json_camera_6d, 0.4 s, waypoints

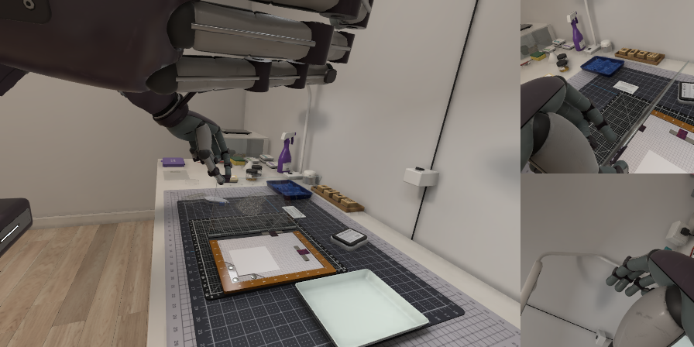R -12 -122 167, 46 -34 82, 88 29 -37, 114, tips 15 -24 137, 21 109 141, 4 109 141, -13 110 136, -28 111 118. L -76 3 528, 37 90 23, -23 33 -92, 11, tips 15 -22 139, 15 -61 141, 7 -35 80, -9 -32 70, -22 -32 63. Camera 366, 8 -96 -27
{"right": {"position": [-0.012, -0.122, 0.167], "rotation": [0.111, -0.897, -0.428, 0.883, 0.287, -0.372], "gripper": 0.114, "thumb": [0.015, -0.024, 0.137], "index": [0.021, 0.109, 0.141], "middle": [0.004, 0.109, 0.141], "ring": [-0.013, 0.110, 0.136], "little": [-0.028, 0.111, 0.118]}, "left": {"position": [-0.076, 0.003, 0.528], "rotation": [0.902, -0.283, -0.327, -0.231, 0.325, -0.917], "gripper": 0.011, "thumb": [0.015, -0.022, 0.139], "index": [0.015, -0.061, 0.141], "middle": [0.007, -0.035, 0.080], "ring": [-0.009, -0.032, 0.070], "little": [-0.022, -0.032, 0.063]}}

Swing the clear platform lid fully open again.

{"right": {"position": [-0.012, -0.121, 0.167], "rotation": [0.110, -0.897, -0.427, 0.884, 0.285, -0.371], "gripper": 0.114, "thumb": [0.015, -0.024, 0.137], "index": [0.021, 0.109, 0.141], "middle": [0.004, 0.109, 0.141], "ring": [-0.013, 0.110, 0.136], "little": [-0.028, 0.111, 0.118]}, "left": {"position": [-0.052, 0.096, 0.470], "rotation": [0.799, 0.031, -0.601, -0.471, 0.655, -0.591], "gripper": 0.011, "thumb": [0.014, -0.022, 0.139], "index": [0.015, -0.061, 0.141], "middle": [0.007, -0.035, 0.080], "ring": [-0.009, -0.032, 0.070], "little": [-0.022, -0.032, 0.063]}}
